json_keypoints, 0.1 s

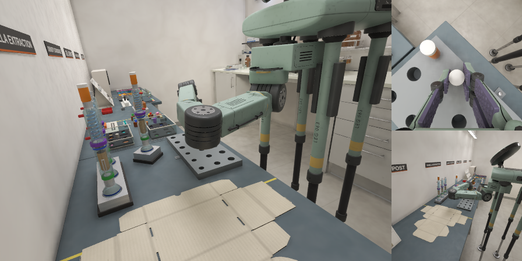R 388 -280 839, -30 -30 -91, -71 71 0, 23. Base. Camera 758 586 1200, -34 -87 -36, -91 40 -8
{"arm": {"points": [423.6, -244.0, 947.6, 402.9, -295.2, 838.9, 372.3, -264.7, 839.0]}, "base": [0.0, 0.0, 0.000]}

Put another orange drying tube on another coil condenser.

{"arm": {"points": [423.5, -243.9, 972.6, 401.9, -294.2, 863.9, 373.3, -265.7, 864.0]}, "base": [0.1, 0.0, 0.000]}
